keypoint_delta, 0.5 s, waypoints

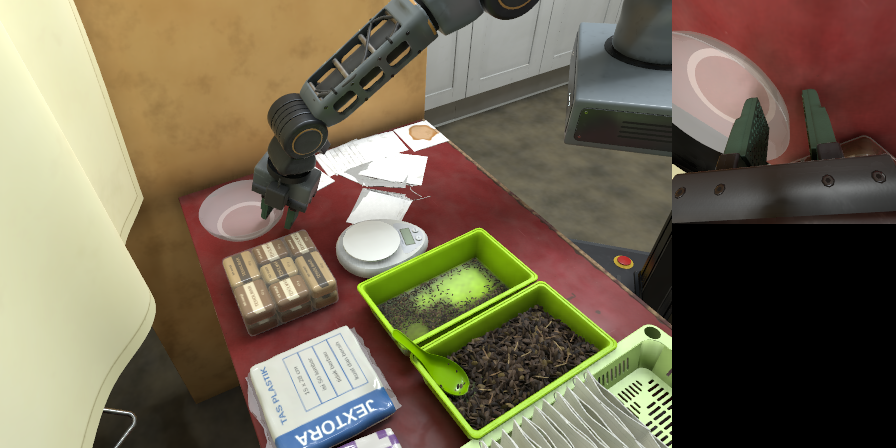R -142 547 636, -30 95 10, 89 31 -32, 33. Camera 1281, -6 67 74, 100 8 0

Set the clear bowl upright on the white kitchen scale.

R500499500529511489470490510
